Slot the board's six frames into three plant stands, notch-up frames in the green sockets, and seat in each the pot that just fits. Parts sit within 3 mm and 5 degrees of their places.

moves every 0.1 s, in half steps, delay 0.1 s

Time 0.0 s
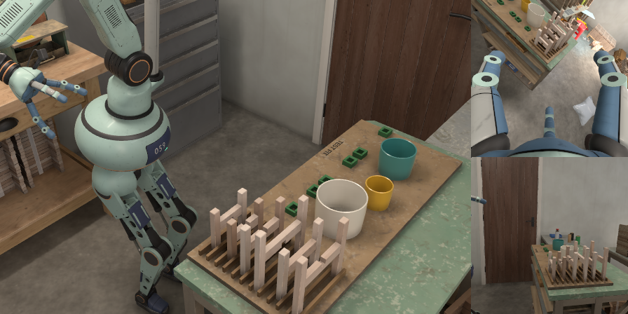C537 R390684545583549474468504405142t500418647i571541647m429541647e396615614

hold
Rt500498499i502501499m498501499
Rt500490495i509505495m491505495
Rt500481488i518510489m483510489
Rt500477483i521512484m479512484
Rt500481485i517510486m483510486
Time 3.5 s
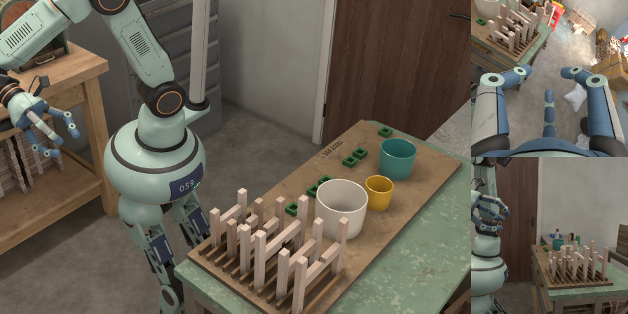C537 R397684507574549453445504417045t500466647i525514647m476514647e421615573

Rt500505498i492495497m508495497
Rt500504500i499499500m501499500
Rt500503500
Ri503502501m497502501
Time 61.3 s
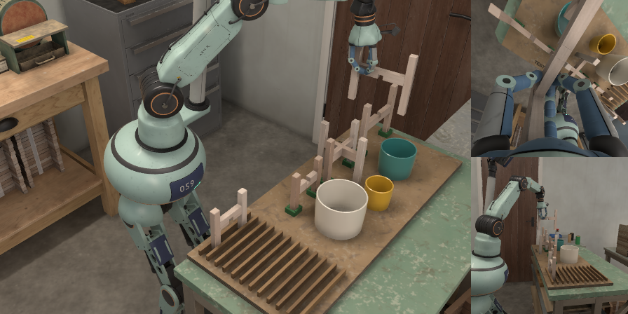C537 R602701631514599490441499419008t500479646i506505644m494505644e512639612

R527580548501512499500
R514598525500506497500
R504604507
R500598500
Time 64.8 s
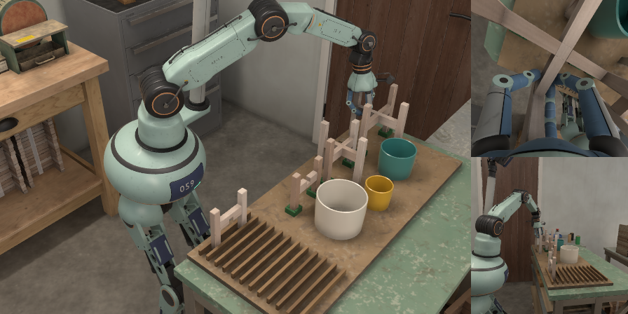C537 R606747641513598488433500425023t500472646i513508645m487508644e522654618

R500500500t500499500i510505502m490505502
Rt500504500
R500498500t500504500
R500482500
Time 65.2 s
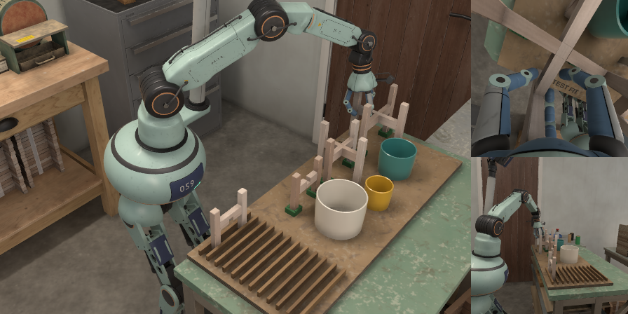C537 R606747641513598488433500425038t500473646i523513646m477513646e522654618

R501460499t500494500i506503500m494503500
R503430495500500497500
R505410488500500494500
R512404471501498492500t500492500i508505500m492505500
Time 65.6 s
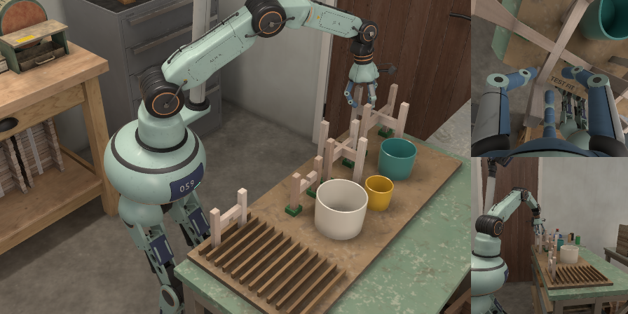C537 R607733639516598488433502425049t500467646i528516647m472516646e518648617

R521410452501498489500t500494500i505503500m494503500
R531430430502498487500t500488500i511506500m489506500
R538452413502498487500t500495500i505503500m495503500
R544478402502498487500t500486500i512507500m488507500
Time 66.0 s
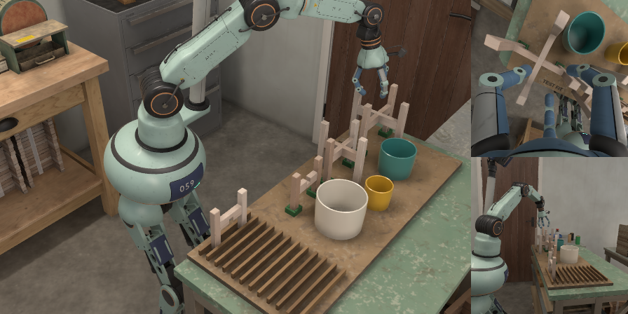C537 R615716622526596491435510424071t500456646i538522647m463521646e515642609

R546494398502498487500t500495500i505503500m495503500
R546514401502498487500t500485500i513508500m487508500
R543528406501498486500t500496500i505503500m495503500
R533546428501500489500t500486500i513507500m487507500
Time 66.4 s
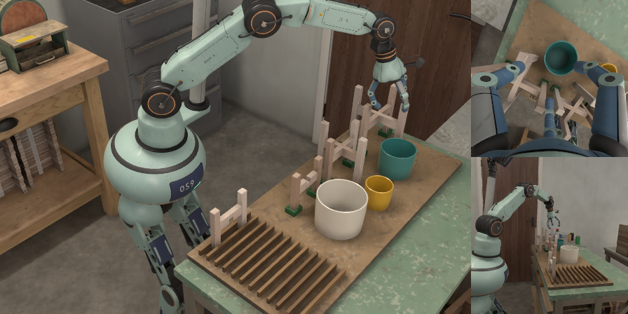C537 R625720601535593493438517424095t500444647i548528647m452528647e517644599

R520562453499500493500t500495500i505503500m495503500
R510574478t500487500i511507500m488507500
R505574493500500497500t500497500i503502500m497502500
R500562500t500489500i508505500m492505500
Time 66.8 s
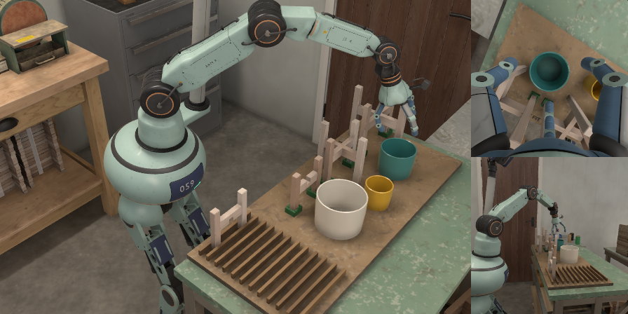C537 R627734597537593493438518424117t500433647i557533647m442533647e521649596

R499544501t500497500i503501500m497502500
R499528501t500494499i506503499m495503499
R500514500
R500506500t500498500
